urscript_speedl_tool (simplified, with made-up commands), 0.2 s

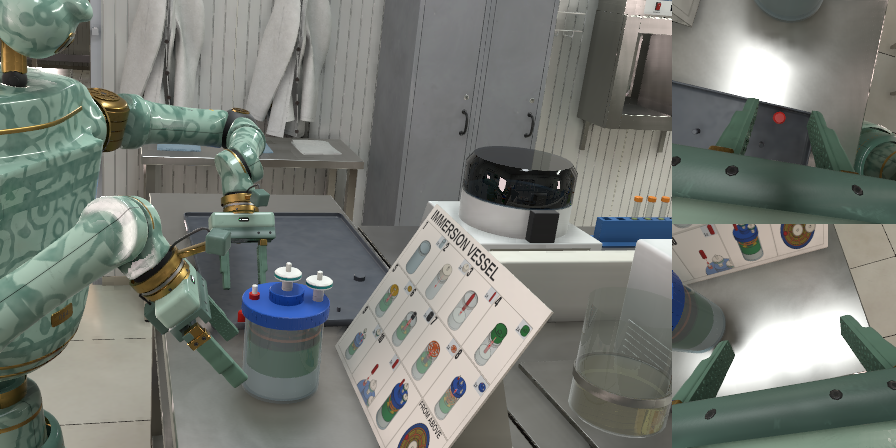R -90 480 909, 63 76 13, 20 0 -98, 110. L -112 556 1313, 14 86 -49, -96 0 -28, 52. Base. Camera 1522, 3 31 95, 100 -9 0

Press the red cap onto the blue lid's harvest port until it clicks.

right: speedl(in_tool([0.000, 0.000, 0.000, 0.00, 0.00, 0.00]), a=5)
right: rq_move(0)
left: speedl(in_tool([-0.022, 0.000, 0.034, -0.04, 0.01, 0.07]), a=5)
left: rq_move(135)
set_base([0.000, 0.000, 0.00])
